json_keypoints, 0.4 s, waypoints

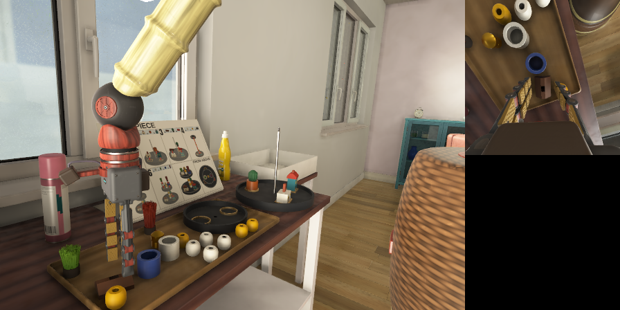R 623 307 65, 0 0 -100, -92 40 0, 54. Base. Camera 198 611 361, 53 -83 -19, -84 -54 4
{"arm": {"points": [623.3, 306.7, 185.0, 657.2, 292.3, 65.0, 589.6, 321.4, 65.0]}, "base": [0.0, 0.0, 0.000]}

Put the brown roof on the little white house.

{"arm": {"points": [623.4, 307.3, 149.3, 656.7, 292.7, 29.2, 589.0, 321.4, 29.4]}}
